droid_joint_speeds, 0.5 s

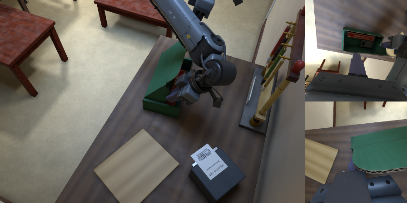R joints 37 -1 -37 37 26 -103 127, 509 -224 113, -36 -45 -82, -78 62 0, 2. L joints 93 0 -120 100 -44 -4 60, 369 -100 254, 1 -27 -96, 80 -58 17, 0. Torso joints 647. Base. Camera 895 -438 760, -51 19 -84, 35 94 0

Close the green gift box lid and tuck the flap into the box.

[0.00, 0.00, 0.00, 0.00, 0.00, 0.00, 0.00, 1.00, -0.05, 0.00, -0.03, -0.04, 0.03, -0.02, -0.04, 1.00, 0.000, 0.000, 0.000, 0.000]
